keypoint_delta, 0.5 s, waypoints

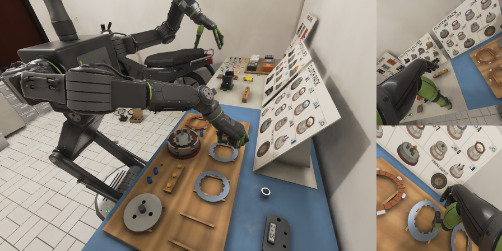R 131 442 453, 2 100 -2, 96 -2 -29, 16, tips 17 25 106, 18 69 108, 6 44 74, -10 40 66, -22 39 60. L 80 188 864, 0 100 0, -97 0 24, 96, tips 15 12 123, 21 -106 124, 4 -106 125, -13 -107 122, -28 -104 102. Base. Camera 505, -4 60 80, 100 7 0

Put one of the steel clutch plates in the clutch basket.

R519522499492499499503500504t500500500i500500500m500500500r500500500l500500499 L500500500499500501499500501 B500500500
